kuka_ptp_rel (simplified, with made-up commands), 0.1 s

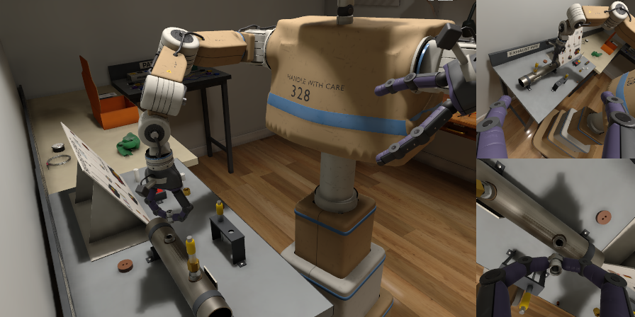R joints 100 4 -118 60 -70 23 -142, 479 -157 150, -1 0 -100, 33 -94 0, 13, tips 0 -16 129, 0 14 130. L joints 105 78 -63 111 -70 48 -167, 348 273 455, 21 -80 -56, -81 -46 36, 126, tips 0 75 146, 0 -74 147. Torso joints 603. Base. Camera 858 495 660, -61 -65 -44, -71 70 -6

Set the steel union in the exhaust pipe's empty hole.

R: PTP_REL {A1 -0.04, A2 -0.41, A3 -0.23, A4 -0.96, A5 -0.15, A6 0.41, A7 0.18}
R: GRIP(0.0)
